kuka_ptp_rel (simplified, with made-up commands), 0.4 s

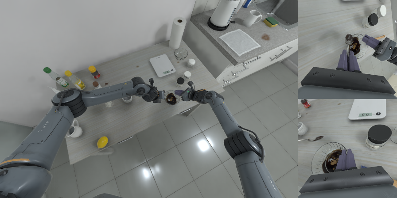R joints 50 18 -62 35 -40 15 -146, 664 -114 52, 38 67 -64, 82 -56 -10, 5. L joints 60 22 -84 82 -45 -32 -43, 570 1 122, 41 -31 -86, 6 -93 36, 9. Torso joints 564. Base. Camera 219 12 844, 40 8 -91, 20 -98 0

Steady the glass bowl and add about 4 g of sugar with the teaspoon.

R: PTP_REL {A1 0.01, A2 0.07, A3 0.05, A4 0.16, A5 -0.04, A6 -0.09, A7 0.05}
R: GRIP(6.5)
L: PTP_REL {A1 0.62, A2 2.80, A3 -11.98, A4 0.72, A5 18.75, A6 -9.39, A7 -13.23}
L: GRIP(8.6)
